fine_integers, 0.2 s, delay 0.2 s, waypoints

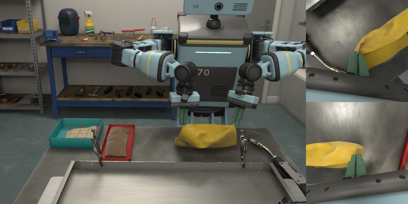R 503 -155 135, -1 -1 -100, 17 -99 1, 2. L 497 59 134, 22 -21 -95, -71 -71 -1, 2. Base. Camera 1638 -235 659, -93 -3 -36, -4 100 1
50285,-15468,13494,31213,2692,-111,190,49720,5873,13408,27744,-11490,4295,245,0,0,0

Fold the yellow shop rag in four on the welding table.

54788,-15346,9904,31240,2596,-37,465,54294,5967,9885,27746,-11487,4349,0,-4,26,0
